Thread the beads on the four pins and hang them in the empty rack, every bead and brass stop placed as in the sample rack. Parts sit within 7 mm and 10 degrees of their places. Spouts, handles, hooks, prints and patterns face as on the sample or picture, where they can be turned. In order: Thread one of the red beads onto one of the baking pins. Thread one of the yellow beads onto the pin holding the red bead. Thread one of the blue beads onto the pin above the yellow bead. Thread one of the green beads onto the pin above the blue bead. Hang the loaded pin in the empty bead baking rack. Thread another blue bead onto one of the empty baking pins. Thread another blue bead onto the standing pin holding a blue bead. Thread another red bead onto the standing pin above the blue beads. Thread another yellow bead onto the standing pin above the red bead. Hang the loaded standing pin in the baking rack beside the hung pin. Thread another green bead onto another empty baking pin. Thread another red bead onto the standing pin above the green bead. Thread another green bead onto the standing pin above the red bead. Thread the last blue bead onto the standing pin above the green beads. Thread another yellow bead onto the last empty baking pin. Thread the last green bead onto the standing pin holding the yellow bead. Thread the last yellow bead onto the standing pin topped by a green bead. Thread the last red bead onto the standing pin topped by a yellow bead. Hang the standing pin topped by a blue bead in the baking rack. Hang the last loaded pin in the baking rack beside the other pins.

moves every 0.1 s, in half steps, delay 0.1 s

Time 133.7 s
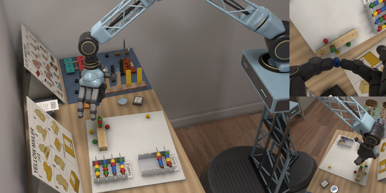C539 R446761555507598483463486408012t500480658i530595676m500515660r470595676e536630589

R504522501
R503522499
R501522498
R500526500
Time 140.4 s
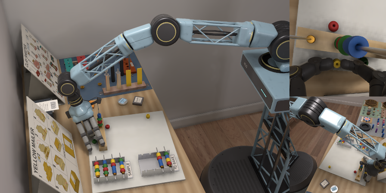C539 R436799553530595494529485405012t500479657i530618663m500515659r470613667e516682581

R500466500500506500500i500492506r500496503
R500450500502516501500i500492505
R500432500502526501500i500492505r500497502
R500418500501534503500t500504498i500492505
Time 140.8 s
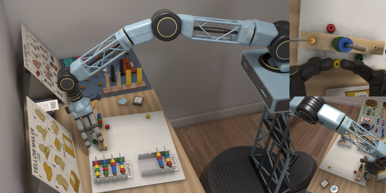C539 R436790552529595492520486403012t500479657i530607670m500515659r470609669e518674582

R499408502501540503500i500492505
R498404503501540503500i500492504
R502406504500540500500t500504499r500499501
R504406508498540499500i500496502m500495498
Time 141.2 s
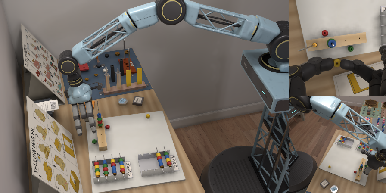C539 R436772553524596486493487401011t500480657i530598675m500515660r470608670e522657586

R509410523498540499500i500496501r500499500
R512418539498540499500
R521442555497538498500
R525474567497538498500
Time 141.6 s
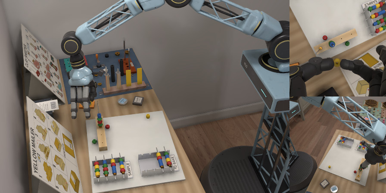C539 R438757558520596480469486406011t500480658i530594676m500515660r470603674e527645590

R526502563497532498500
R517518543497524498500
R508518520498514499500
R503512507
